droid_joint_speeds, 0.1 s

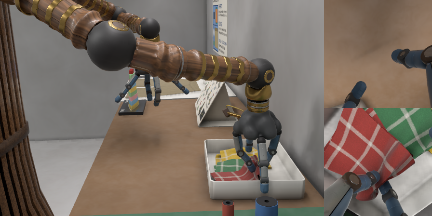R joints 32 61 -88 62 67 -75 31, 800 -199 66, 1 10 -100, 100 0 1, 1, tips 0 -9 180, 116 0 177, 0 12 182, -116 0 177. L joints 67 69 -112 130 60 -87 -2, 471 235 174, 0 0 -100, -34 94 0, 70, tips 0 45 179, 144 0 159, 0 -45 179, -146 0 158. Torso joints 495. Base. Camera 589 -1220 522, -6 97 -26, 100 5 -4

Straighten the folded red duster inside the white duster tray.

[-0.19, -0.02, 0.14, -0.44, 0.12, 0.12, -0.30, 1.00, 0.000, 0.000, 0.000, 0.000, 0.000, 0.000, 0.000, 0.000, 0.000, 0.000, 0.000, 0.000, 0.00, 0.00, 0.00, 0.00, 0.00, 0.00, 0.00, 0.64, 0.000, 0.000, 0.000, 0.000, 0.000, 0.000, 0.000, 0.000, 0.000, 0.000, 0.000, 0.000, 0.000, 0.000, 0.000, 0.00]
